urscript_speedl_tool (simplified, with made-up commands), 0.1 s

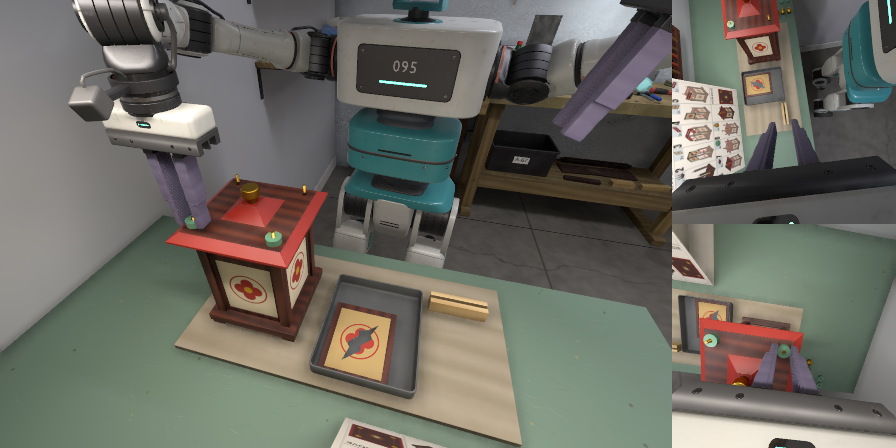R -217 288 379, 0 100 0, -97 0 26, 23. L 297 142 384, -30 95 8, 26 0 97, 28. Base. Camera 552, 0 62 78, 100 -1 0

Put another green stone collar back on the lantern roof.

right: speedl(in_tool([0.000, 0.000, 0.013, 0.00, 0.00, 0.00]), a=5)
right: rq_move(221)
left: speedl(in_tool([0.000, 0.000, 0.000, 0.00, 0.00, 0.00]), a=5)
left: rq_move(200)
set_base([0.000, 0.000, 0.00])
